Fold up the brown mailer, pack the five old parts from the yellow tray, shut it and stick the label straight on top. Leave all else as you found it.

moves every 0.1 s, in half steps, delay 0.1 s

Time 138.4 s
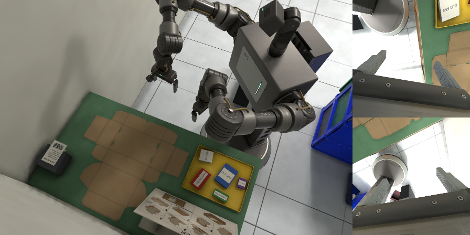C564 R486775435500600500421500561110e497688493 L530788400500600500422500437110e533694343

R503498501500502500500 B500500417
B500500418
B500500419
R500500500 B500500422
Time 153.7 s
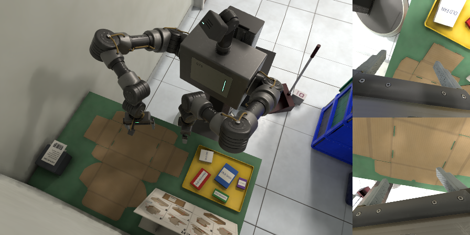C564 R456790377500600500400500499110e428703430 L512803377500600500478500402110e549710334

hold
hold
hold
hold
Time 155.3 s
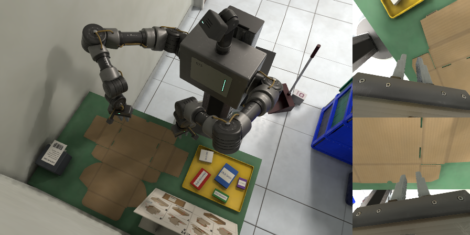C564 R428809399501600500403501524008e408720455 L506815375500600500405500469010e543717336

R421556565500520500500 L482534493501588502500e485516506
R425554563500520500500 L484532494501584502500
R440542552501516502500 L488522497500564500500
R459528535501512502500e493516534 L492516497498544501500
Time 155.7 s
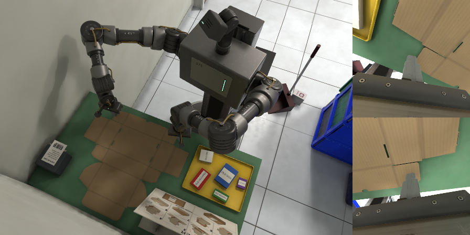C564 R412821412501600500407501537000e404728468 L503822374500600501404500527000e540720337

R479514518e498504516 L499508498498522501500
R493504505 L502502499
hold
hold
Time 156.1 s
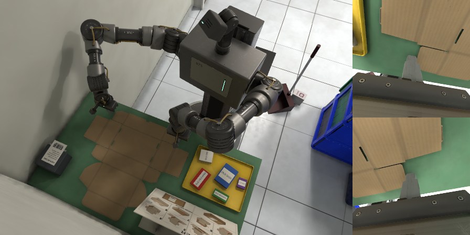C564 R408823415500600500409500541000e403729470 L502823373500600500409500541000e539721337

hold
R502510499 L498512501
R502520499 L498522501
R504530498 L496530502
R503530497 L496530500
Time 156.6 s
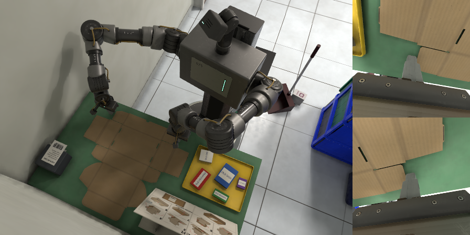C564 R408826415500600500409500541000e403731469 L502826373500600500409500541000e538724337

R507520497 L493522503
R511506495 L489508505
R511500495 L490500507501500502500
R506496498 L493498505
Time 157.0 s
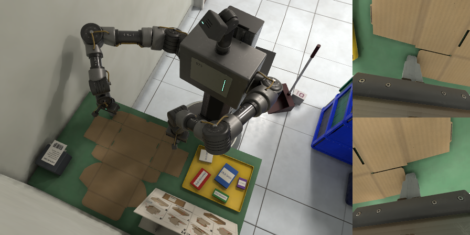C564 R410829415500600500409500541000e403732468 L501829374500600500409501541000e536726338

R505488496 L493490503
R507478495 L493478503
R511468495 L492468506
R515462494 L488462507
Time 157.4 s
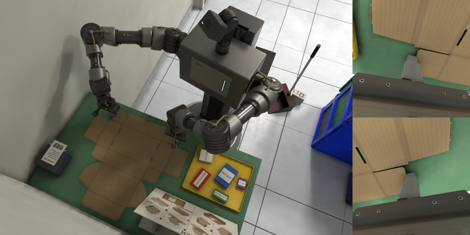C564 R410827414499600501409499541000e403730468 L500827374501600500409501540000e537723338

R520462491 L481460511
R520468491 L480464509
R502494499 L496494502
R482526508 L518526492e509512485
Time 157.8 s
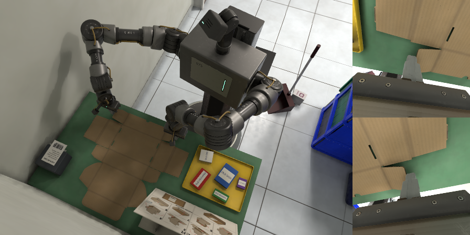C564 R412820413499600501409499541000e404727468 L498820375501600500409501540000e537720340

R476548510 L522548490
R485550506e495524498 L512548493
R500532500e497512497 L500532500
R509510496e499502494 L493510503
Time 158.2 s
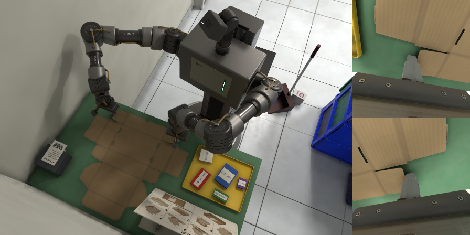C564 R409829415500600501409500541000e403732468 L501829374500600500409500540000e537725337

R513486494e501494497 L490486507
R511470495e503484501 L490470507
R518458492e505474502 L484458509
R528452488 L474454511
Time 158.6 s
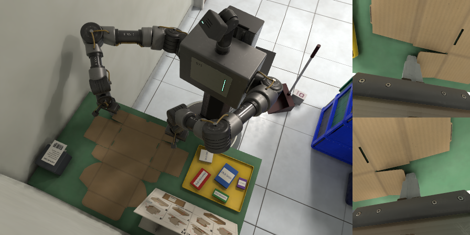C564 R411825414500600500409500541000e404729468 L499825375500600500409500540000e537722339

R542456482 L458456518
R554464474499500498500 L446462526
R565474469498500496500 L433472531502500504500
R565482469497500493500 L431482532502500506500
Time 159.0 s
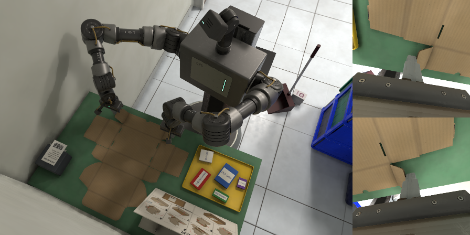C564 R420817410500600500409500541000e405724464 L491817378500600500409500541000e533718346

R566492467494500487500 L430490530506500513500
R565504469492500482500e500506485 L437504530508500518500
R562524473491500480500 L442526527511500521500
R552542475489500481500 L449542524511500519500
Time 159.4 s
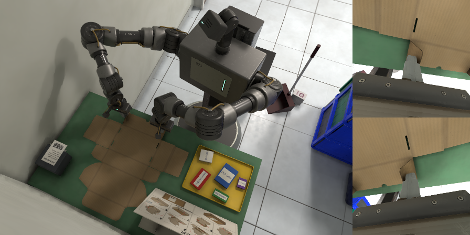C564 R433816404509600496409510541000e406725460 L477816384491599504409490541000e529722349

R536552482491500484500 L461550517507500517500
R523550488495500489500 L474550511505500511500e490538498
R513538494498500494500 L488538507
R506522499 L497522503
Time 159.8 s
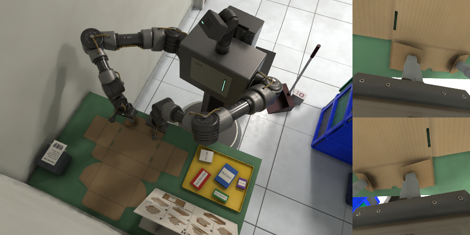C564 R440826401519598492411520540000e404733458 L470826387482598509411480540000e527730348

R502490499 L501490502
R500464500502500504500 L502464499498500496500
R490434491502500506500 L499434487498500494500
R479422481504500509500 L500424470494500492500
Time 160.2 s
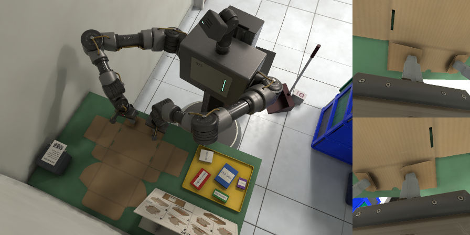C564 R440822401517598492410519540000e405729458 L470822387483598508410481540000e527725349

R455444456505500511500e520452465 L499444437495500489500
R429476437507500512500e523468442 L500476404494500487500
R406500434507500512500e521486438 L508500383494500487500
R393512440505500511500 L521514378494500487500
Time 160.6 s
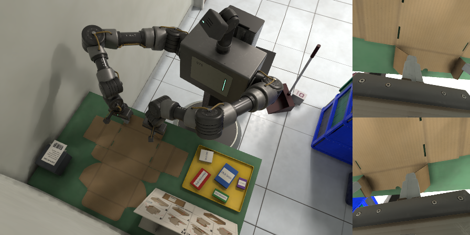C564 R430812392510599495409511540000e409722449 L470812374489599505409488541000e531718347

R391516449505500511500 L530522382495500489500
R392514451504500509500 L529516387494500492500
R394510452504500509500 L532508388495500493500
R398514451502500510500 L530512389495500493500
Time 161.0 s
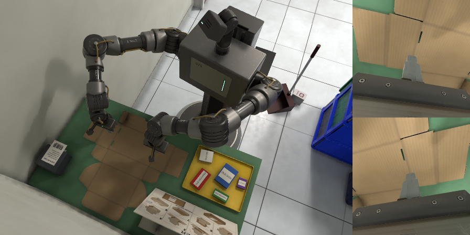C564 R408814380505600499409505541000e413724438 L476815350496600502409496541000e536720340

R402528445501500508500 L520528391498500494500
R411542445502500506500 L510540398498500496500
R432542453 L504538420
R456530465 L500528445
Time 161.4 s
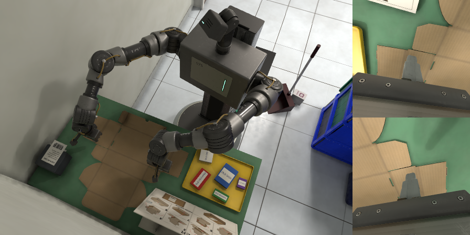C564 R390820369501600501409501541000e422735419 L480821329500600501409499541000e538726337

R477514482 L501514473
hold
R498502501
hold
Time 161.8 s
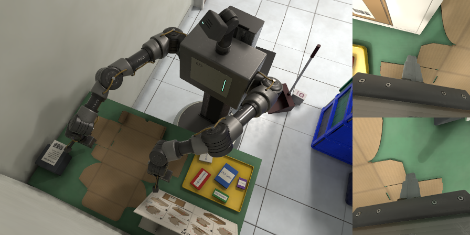C564 R386823366500600500409500541000e426739414 L480824324500600501409499541000e537728336

hold
R499510498 L498510501
R501522497498500501500 L496520502
R501532497e500534496 L496530502
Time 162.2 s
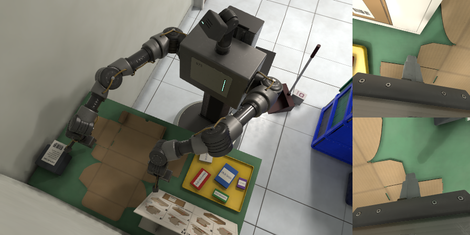C564 R386824366500600500409500541000e425740415 L480825324500600501409499541000e537730336

R501532497e503536492 L494530501497498499500e493534499
R507522495 L490522502e490534502
R510508493 L489508505500500500500e491524504
R511498495 L491500504e493508505
